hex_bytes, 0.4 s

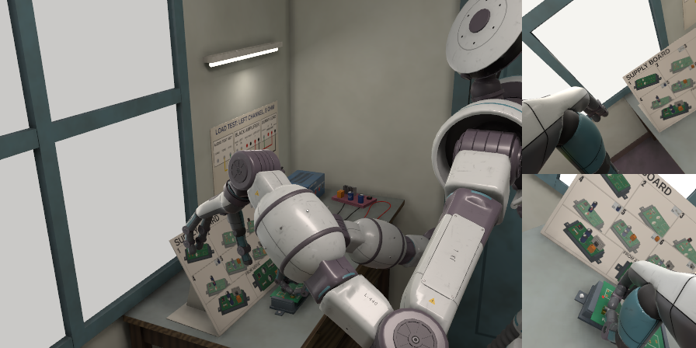R 75 866 1423, 2 100 3, -86 0 52, 0, tips 25 50 133, 27 71 135, 9 55 82. L -112 563 1122, 0 100 0, 85 0 -53, 119, tips 21 14 152, 30 -130 154, 6 -130 154. Base. Camera 905, -1 32 95, 100 3 0

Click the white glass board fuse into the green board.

807808871800800800FFF800800800800800800800800800800800800800800800000800800800800800800800800800800800800
